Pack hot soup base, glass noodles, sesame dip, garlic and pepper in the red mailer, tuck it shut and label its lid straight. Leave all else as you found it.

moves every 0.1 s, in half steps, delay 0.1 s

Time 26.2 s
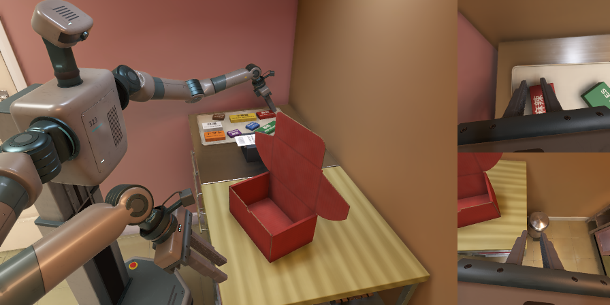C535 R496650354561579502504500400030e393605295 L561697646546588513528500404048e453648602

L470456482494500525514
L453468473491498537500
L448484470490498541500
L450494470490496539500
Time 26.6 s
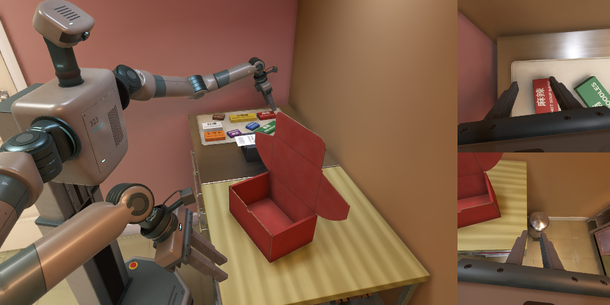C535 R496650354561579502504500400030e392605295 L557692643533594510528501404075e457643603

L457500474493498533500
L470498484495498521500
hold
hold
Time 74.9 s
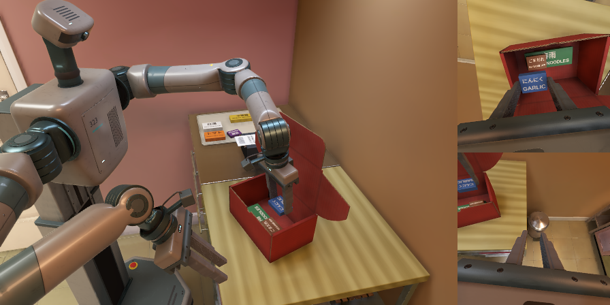C535 R496650354561579502504500400030e392604295 L539667422515598508452500588063e505592499

L548598531
L537608526
L522610515
L509606509
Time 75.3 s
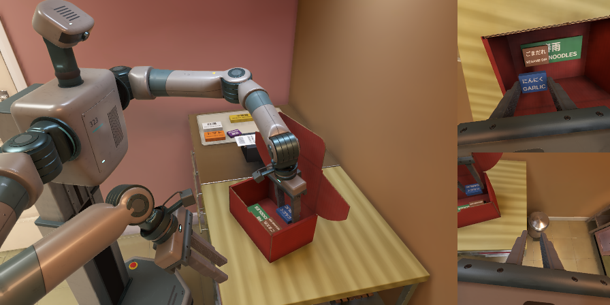C535 R496650354561579502504500400030e392604295 L546682427515599508452500588063e506601500

L502586502
L497564504
L498540502
L497526504
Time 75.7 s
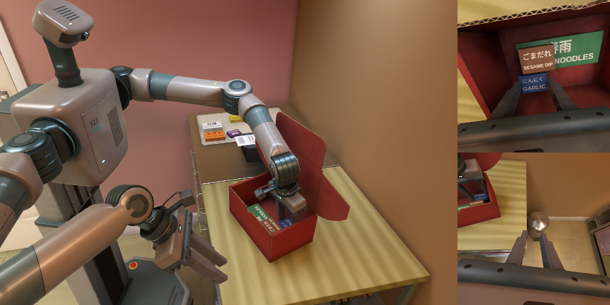C535 R496650354561579502504500400030e392604295 L548697427515598509452500588063e505611499

L498514502
L498508502500500500508
hold
hold
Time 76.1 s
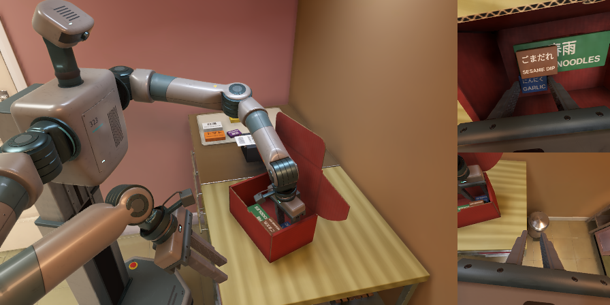C535 R496650354561579502504500400030e392604295 L548701427515598508452500588071e505613498

hold
L497496504
hold
hold
hold
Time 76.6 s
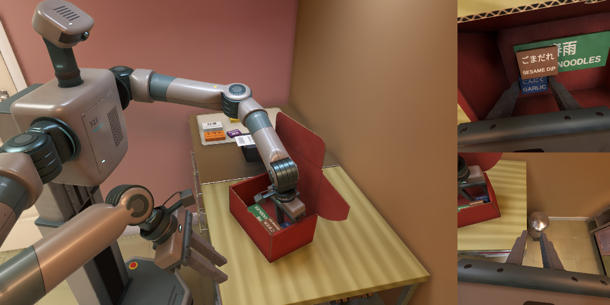C535 R496650354561579502504500400030e392604295 L548701427515598509452500588071e505613498

hold
L498472502
L496444501
L484406500
L470382500
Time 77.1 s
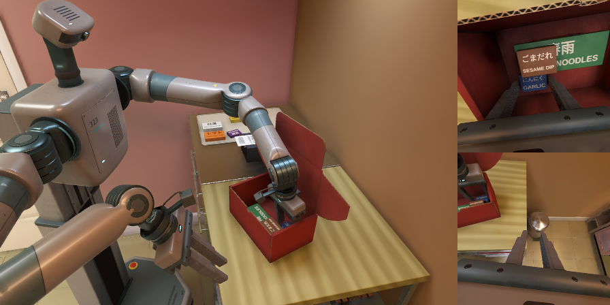C535 R496650354561579502504500400030e392604295 L548698427515598509452500588071e505611499

L450370497
L436370497500500500492
L424380509
L416394532
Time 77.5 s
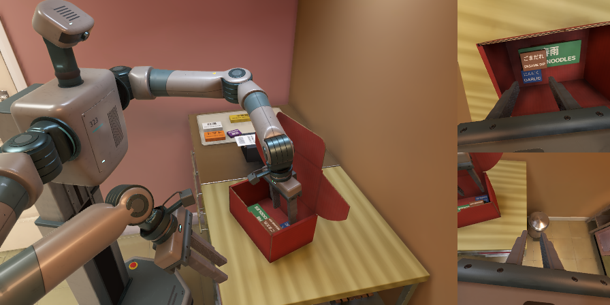C535 R496650354561579502504500400030e392604295 L542679427516598508452500588064e506599502

L416426567e501440575
L415456597500500502500
L418482619
L421492628
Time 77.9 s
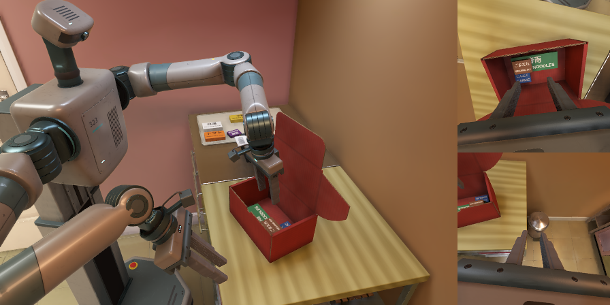C535 R496650354561579503504500400030e392604295 L528665434516598508452501588063e506588513

L423498630
L423498630
L423500630
L423500630502502502500
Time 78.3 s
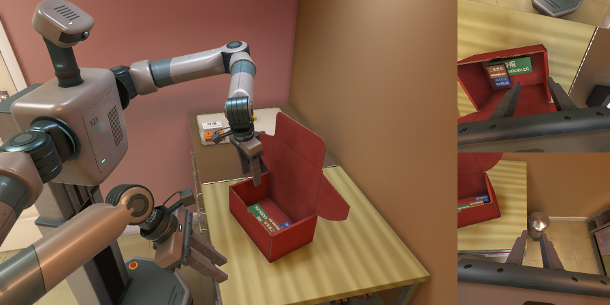C535 R496650354561579502504500400030e392604295 L516664454516598507452501588063e505586534

L424500632
L428500635e460498625
L437502638e451500630
L445502642e440504637
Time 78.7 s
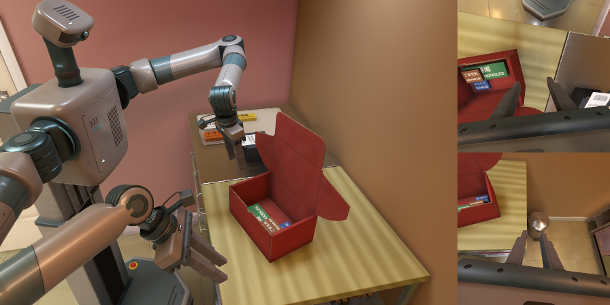C535 R496650354561579502504500400030e392604295 L504663475516598507453501588063e500586554

L457504643e429512643
L469506647e416520645
L482506649e404526644
L495508649e392530644
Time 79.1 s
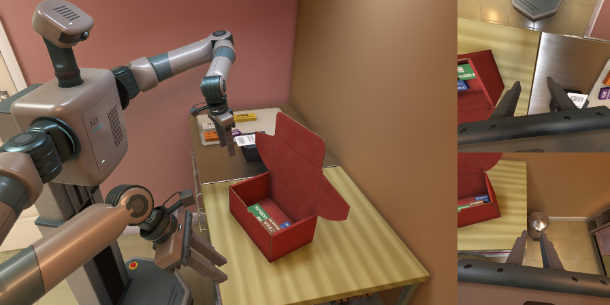C535 R496650354561579502504500400030e392604295 L497664498516598507453501588063e489587577

L503508648500502500500e382532630
L509508647e375534621
L513510647e371534609
L515512648502500500500
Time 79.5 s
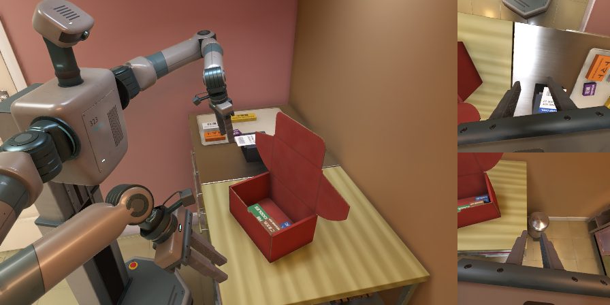C535 R496650354561579502504500400030e392604295 L497665522516599507454501589063e470592600

L515518646
L516522644
L516532642
L514540639
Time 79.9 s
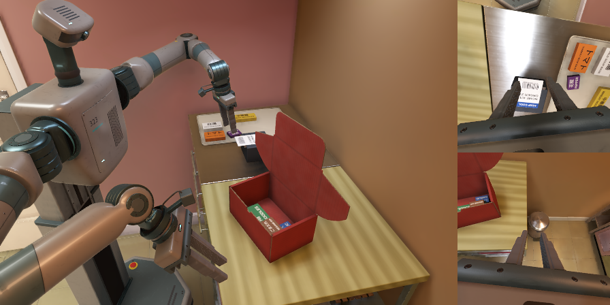C535 R496650354561579502504500400030e392604295 L500668546515599507454501589063e449598615

L514548637502502498500
L513554633
L514562629
L512566623
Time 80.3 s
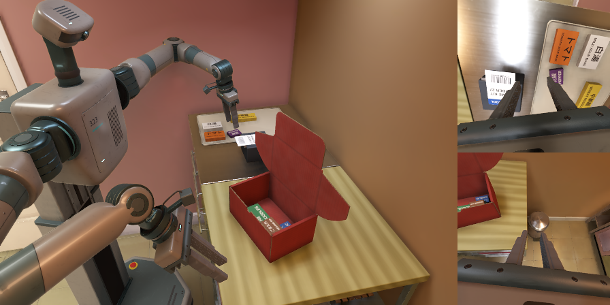C535 R496650354561579502504500400030e392604295 L503675568515599507455501589063e432604622

L511558605
L508546582
L505526551
L501512524
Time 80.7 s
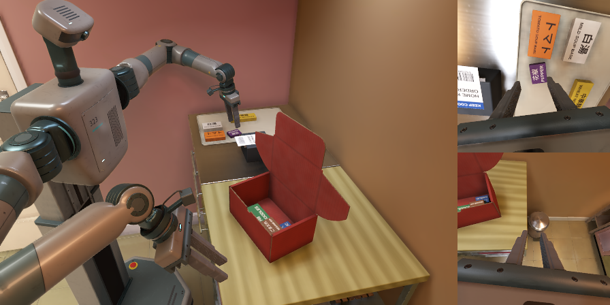C535 R496650354561579502504500400030e392604295 L505686586515599507455501589063e423606625

hold
hold
hold
hold
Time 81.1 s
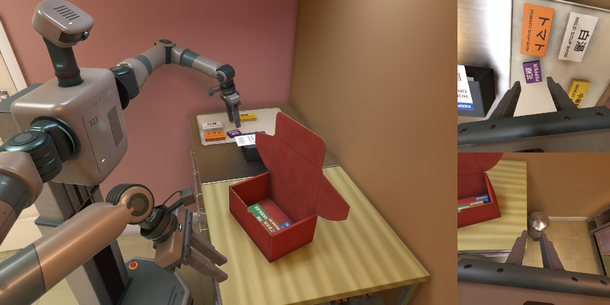C535 R496650354561579502504500400030e392604295 L506687589516598508455500589063e422607625

hold
L498498498
L499498496
hold
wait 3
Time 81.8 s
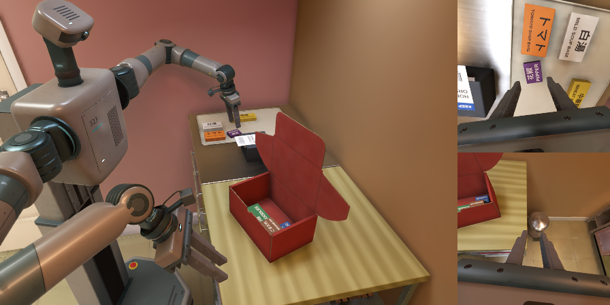C535 R496650354561579502504500400030e392604295 L506687589516598508455500589063e422607625

L498518500500502500500
L498538500
L498552500500502502500
L500552498500500502497
L500548498500500500500
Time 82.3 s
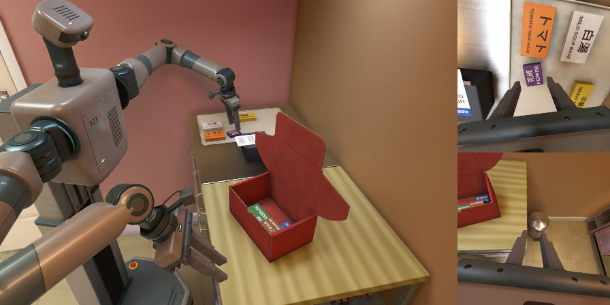C535 R496650354561579502504500400030e392604295 L506692589516598508456500590063e423607625

L498542500500500500497
L496528499
L496514499500500500497
hold
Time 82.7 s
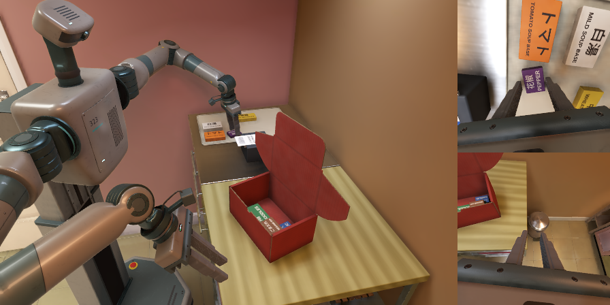C535 R496650354561579502504500400030e392604295 L506700589515599508456500590057e425607624

L498500500500500500497
hold
L498496500500500498497
hold
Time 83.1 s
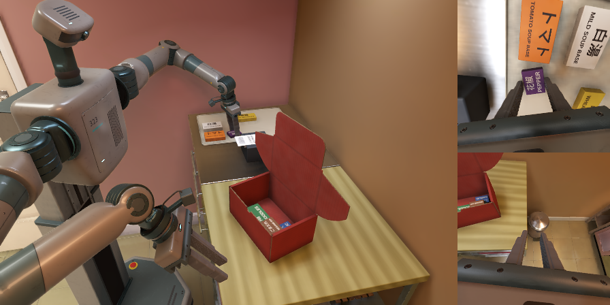C535 R496650354561579502504500400030e392604295 L506700589515599507456500590051e426607624

L498496500500500500497
L498498500
L498494500500500500497
L498472500500500500497
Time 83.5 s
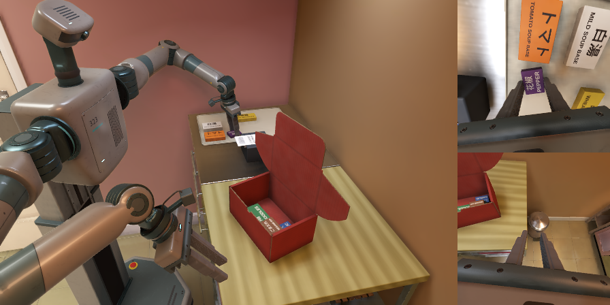C535 R496650354561579502504500400030e392604295 L506700589515599507456500590047e425607624

L498444498500500500497
L498408488
L494388473500500500497
L490388442
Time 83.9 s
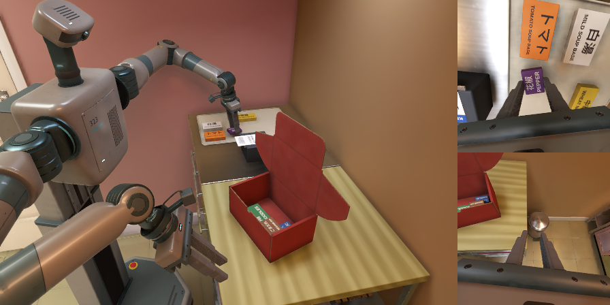C535 R496650354561579502504500400030e392604295 L506693588515599507456500590047e424607624

L485404411
L484420385500500500500
L482432372
L481442366500498500500
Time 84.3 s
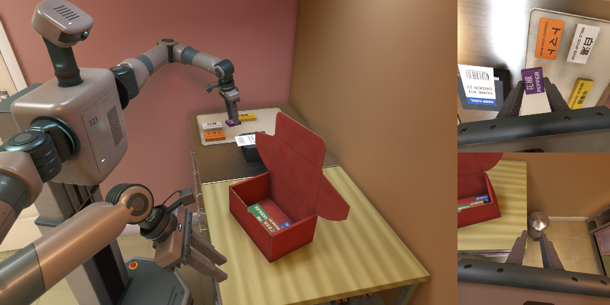C535 R496650354561579502504500400030e392604295 L504677576515599507456500590047e427605624

L479452364
L478462361e608456453
L478468359e617448444
L478474357e623440433
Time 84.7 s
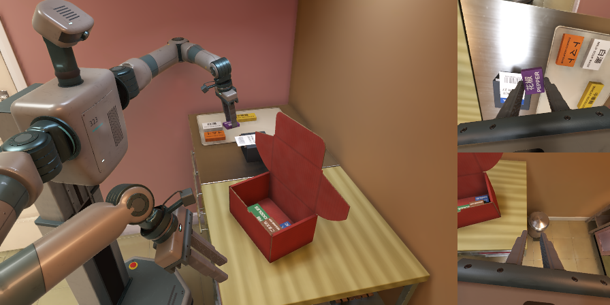C535 R496650354561579502504500400030e392604295 L502669554516598508455500589047e442602619

L478480357
L478486357
L478488357498498500500
L480490356
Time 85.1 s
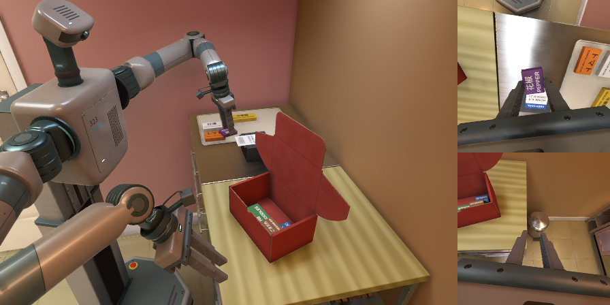C535 R496650354561579502504500400030e392604295 L499665531516598508455500589047e463593606

L485490354e622466370
L495492356e613468361
L505492355e602470355
L519494357
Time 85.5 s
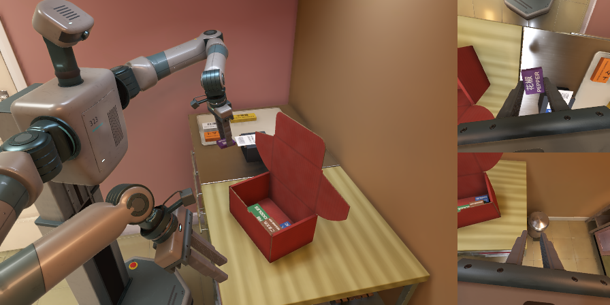C535 R496650354561579502504500400030e392604295 L496664507516598508454500589047e483588586

L531496359
L544498365500498502500
L555500371
L565502374498498500500
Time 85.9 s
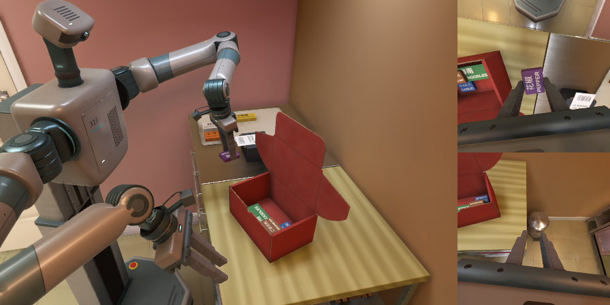C535 R496650354561579502504500400030e392604295 L501663484515599508454500589047e497585562

L570504377e537506382
L576504382e529504381
L575502386498500498500
R497498504 L565502402
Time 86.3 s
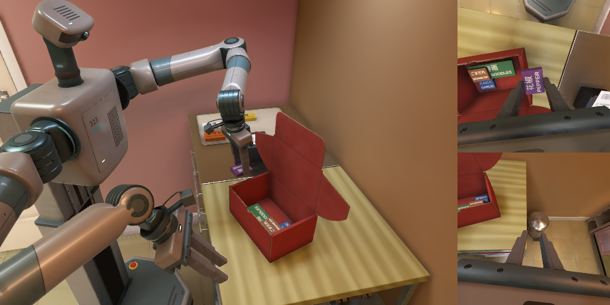C535 R496650354561579502504500400030e392604295 L512664463514599508452499588047e504586542

L549502424
L531500456
hold
hold
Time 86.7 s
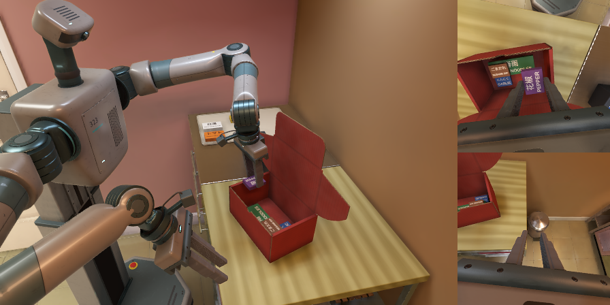C535 R496650354561579502504500400030e392604295 L521665449514599509452499588047e506587528

hold
hold
hold
hold
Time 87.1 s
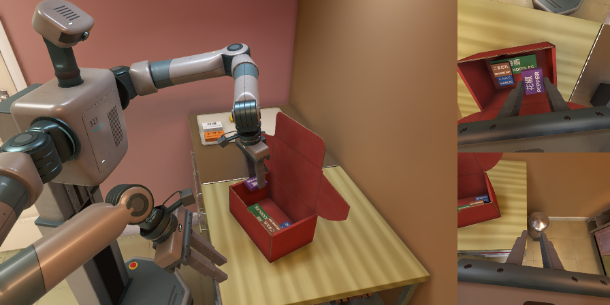C535 R496650354561579502504500400030e392604295 L522665448515599508453500588047e506587527

hold
L499498506
hold
hold
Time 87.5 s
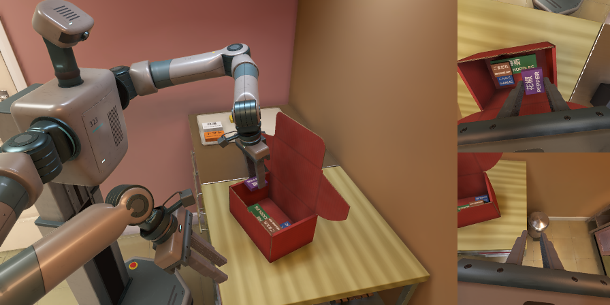C535 R496650354561579502504500400030e392604295 L522665448515599508453500588047e506587527

hold
hold
L511514510
L524534518
L544560529500498500500
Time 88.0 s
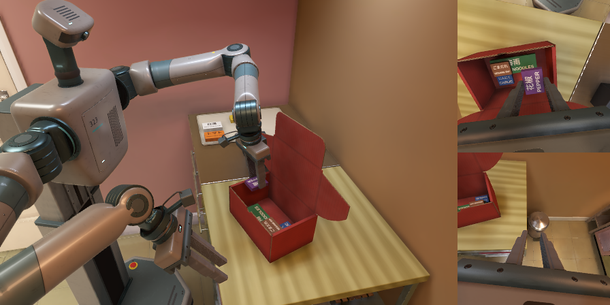C535 R496650354561579502504500400030e392604295 L523666449515599508453500588047e506587528

L556578534
L556596534
L546606529500498498500
L528612518
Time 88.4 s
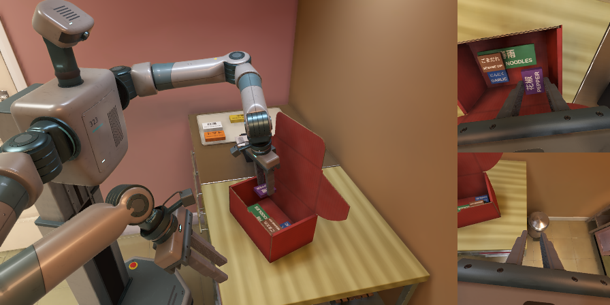C535 R496650354561579502504500400030e392604295 L532679454514599508452500588047e507595530

L513608510500500498500
L501590504
L499566504
L499544504
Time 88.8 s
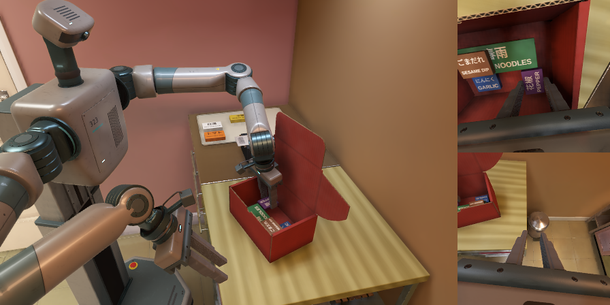C535 R496650354561579502504500400030e392604295 L534696455515599509452500587047e507606530

L497528504
L498516502
L498508502500500500508
hold
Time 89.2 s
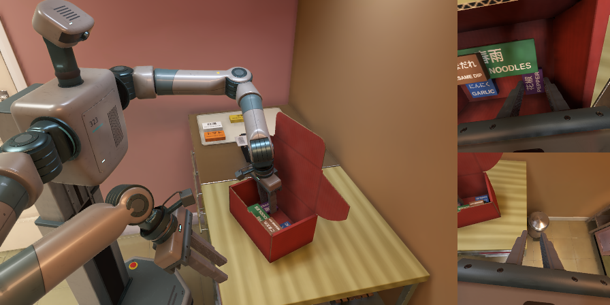C535 R496650354561579502504500400030e392604295 L534701455515598509452500588047e507610530

hold
hold
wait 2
L498470502
L496440501e502460500
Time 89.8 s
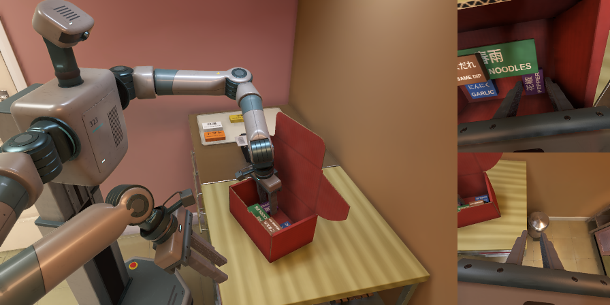C535 R496650354561579502504500400030e392604295 L534701455515598509452500588055e507610529

L485402494
L472380486
L453368473
L442368469498498500475
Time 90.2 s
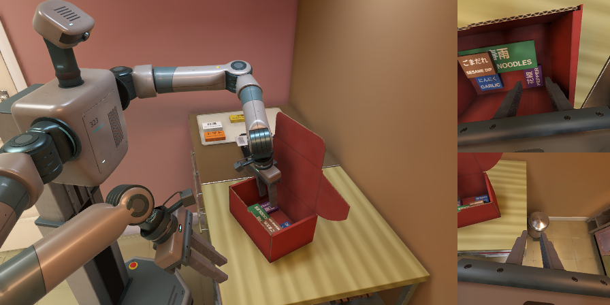C535 R496650354561579502504500400030e392604295 L533689454515598509452500588055e507602530

L432374480494492501500
L431384504487482504500
L438408536481472507500
L447432561474466510500
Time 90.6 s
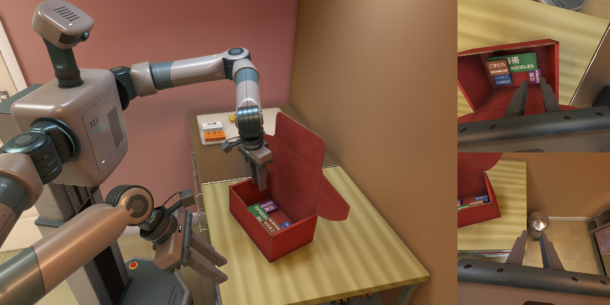C535 R496650354561579502504500400030e392604295 L523668450515599506449502586030e506590531

L454452578472462512500
L457460585472458514500e465498632
L459464585473458516500
L460464583473458516500
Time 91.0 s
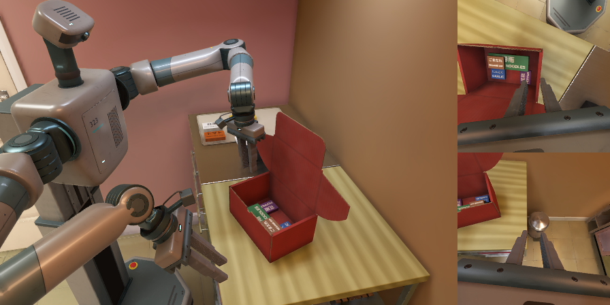C535 R496650354561579502504500400030e392604295 L515658461509599494432511573030e502588550

L460466583475460519500
L459466585475460519500
L461464585477460521500
L459464585476460523500
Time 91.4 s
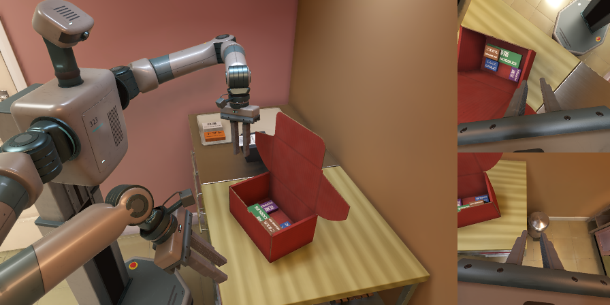C535 R496650354561579502504500400030e392604295 L509653474503598481416513553030e493589571

L459464585476460525500
L462464583476460525500
L465466576479464521500
L470470564483470518500
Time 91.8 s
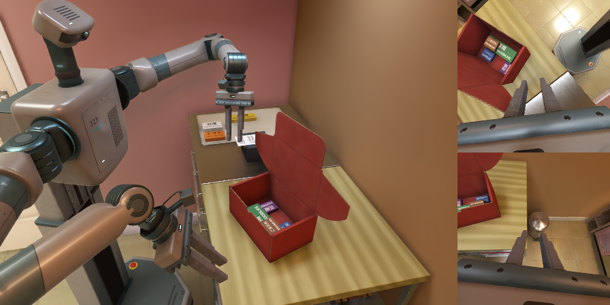C535 R496650354561579502504500400030e392604295 L503647488497594467405507531030e480592591

L480480542490480513500
hold
hold
hold
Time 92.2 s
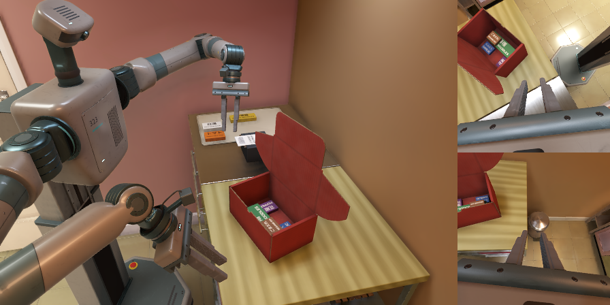C535 R496650355561579502504500400030e392604295 L499643496494591460401501517030e470594601

hold
L496498501
hold
hold
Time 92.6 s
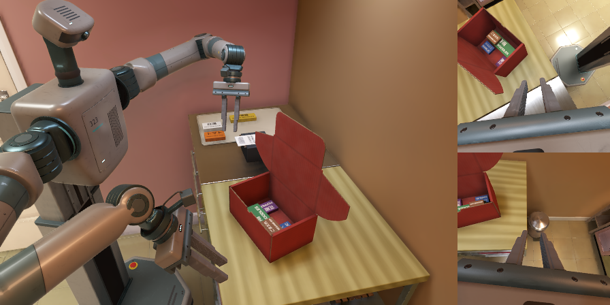C535 R496650354561579502504500400030e392604295 L499643496494591460401500517030e470594601

L496498501
hold
hold
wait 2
B500495504
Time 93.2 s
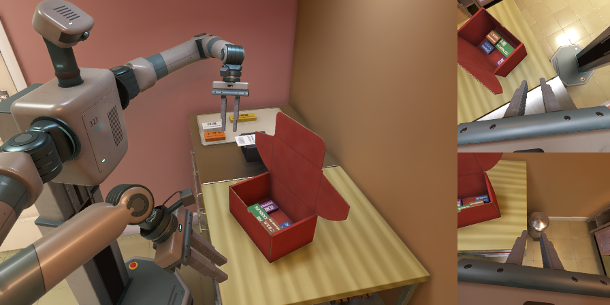C535 R496650354561579502504500400030e392604295 L499643496494591460401500517030e470594601

B500487511
B499477520
L497498493500500500500 B499468528
B500458535
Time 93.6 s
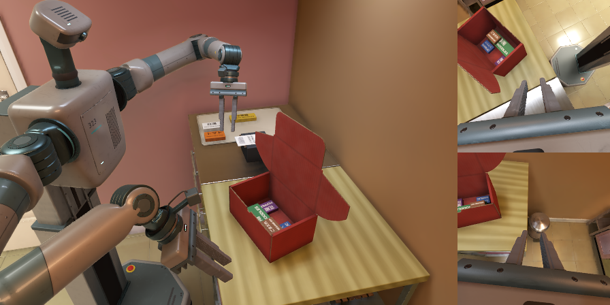C535 R499650354561579504508500400030e396604291 L497644496495591459401500513030e465594599

B501451542
L499498496 B501444549
B501439554
B501434558
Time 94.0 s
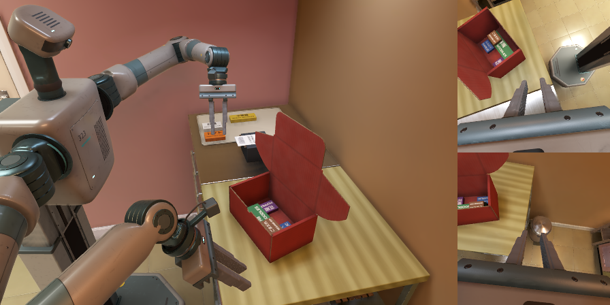C535 R509650349560579513520500402030e414604276 L488643490500591459400500500030e446594589

B501431560
B501429562
B502428563
B502428563
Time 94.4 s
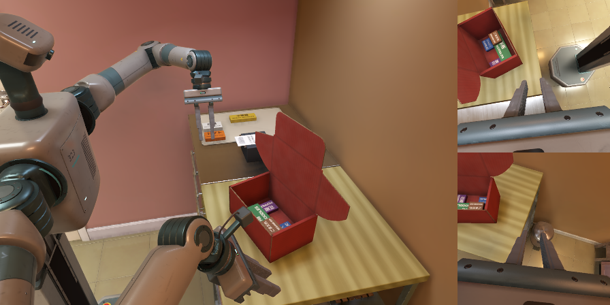C535 R523650346557579523537500407030e443604257 L478643480508591460402500482030e419594572

B502430561
B501434558
B501439554
B500444549
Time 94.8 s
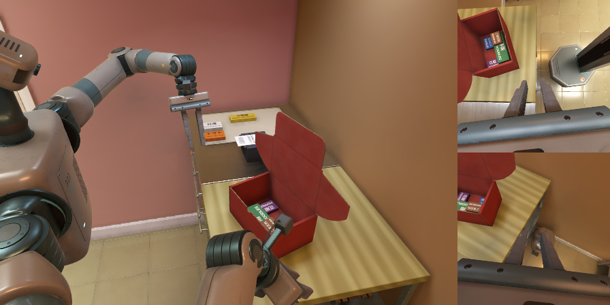C535 R539650345552579533553500415030e475604244 L471643470514591462406500465030e396594549

B500451543
B500459536
B500467529
B500476521
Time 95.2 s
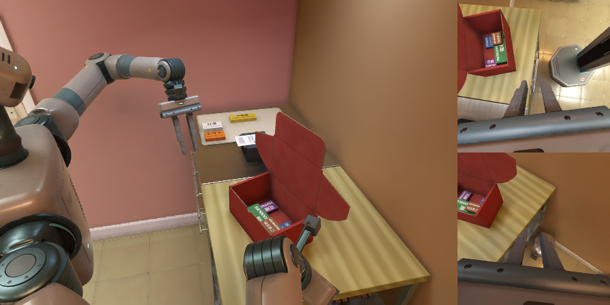C535 R549650346548579539563500422030e500604238 L467643462519591464411500454030e381594530

B500486513
hold
hold
hold
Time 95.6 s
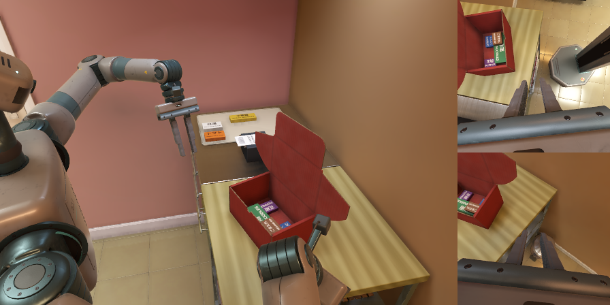C535 R552650347546579540565500424030e508604237 L466643460520591465413500452030e377595524

hold
hold
R503494507505508509500 L519492509
R509488523509518520500 L541488526
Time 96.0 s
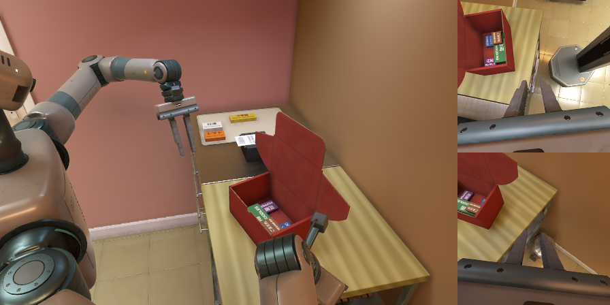C535 R551650348546579540565500424030e508604237 L465643461520591464412500452030e377594524

R515478547515532535500 L570480549
R523472564520544545500 L593478566
R527466577522556556500 L606474574e578484489
R529464581524562560500 L612472577e589484485
